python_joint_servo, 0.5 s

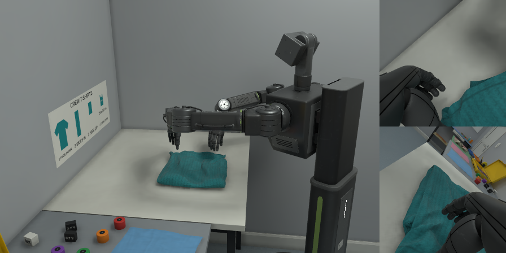R joints 79 27 -92 90 118 -59 -64, 450 23 72, -5 10 -99, -40 91 11, 78, tips 13 -6 105, 18 85 105, 3 84 105, -11 85 102, -23 82 89. L joints 89 35 -103 76 95 -45 -5, 620 136 68, -7 8 -99, -70 70 11, 62, tips 13 -2 104, 18 -77 105, 3 -77 105, -10 -77 103, -23 -78 91. Torso joints 654. Base. Camera -593 1302 775, 65 -68 -34, -73 -69 -3
right.servo_j([1.373, 0.471, -1.598, 1.568, 2.061, -1.025, -1.110])
right.gripper.move(0.078)
right.move_thumb(0.013, -0.006, 0.105)
right.move_index(0.018, 0.085, 0.105)
right.move_middle(0.003, 0.084, 0.105)
right.move_ring(-0.011, 0.085, 0.102)
right.move_little(-0.023, 0.082, 0.089)
left.servo_j([1.555, 0.612, -1.803, 1.333, 1.658, -0.792, -0.089])
left.gripper.move(0.062)
left.move_thumb(0.013, -0.002, 0.104)
left.move_index(0.018, -0.077, 0.105)
left.move_middle(0.003, -0.077, 0.105)
left.move_ring(-0.010, -0.077, 0.103)
left.move_little(-0.023, -0.078, 0.091)
torso.move(0.654)
base.move(0.000, 0.000, 0.000)

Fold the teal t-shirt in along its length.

right.servo_j([1.355, 0.426, -1.606, 1.486, 2.106, -1.084, -1.244])
right.move_index(0.017, 0.084, 0.106)
right.move_middle(0.003, 0.085, 0.105)
right.move_little(-0.024, 0.084, 0.087)
left.servo_j([1.536, 0.586, -1.807, 1.286, 1.749, -0.809, -0.264])
left.gripper.move(0.063)
left.move_index(0.018, -0.076, 0.105)
left.move_little(-0.023, -0.077, 0.091)
base.move(0.000, 0.000, -0.001)
